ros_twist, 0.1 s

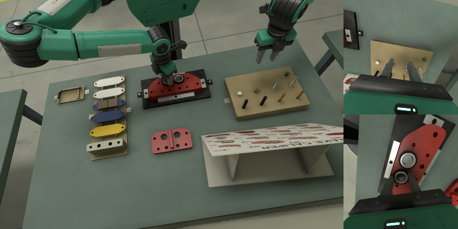R 392 -88 867, -1 1 -100, 92 39 0, 41. L 491 281 949, 0 0 -100, 11 99 0, 41. Base. Camera 918 -126 1541, -46 2 -89, 25 96 -11

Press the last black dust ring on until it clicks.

right_twist: {linear: {x: 0.000, y: 0.000, z: -0.025}, angular: {x: 0.00, y: 0.00, z: 0.00}}
right_gripper: {position: 0.041}
left_twist: {linear: {x: -0.003, y: 0.000, z: 0.002}, angular: {x: 0.00, y: 0.00, z: 0.00}}
left_gripper: {position: 0.041}
cmd_vel: {linear: {x: 0.000, y: 0.000}, angular: {z: 0.00}}
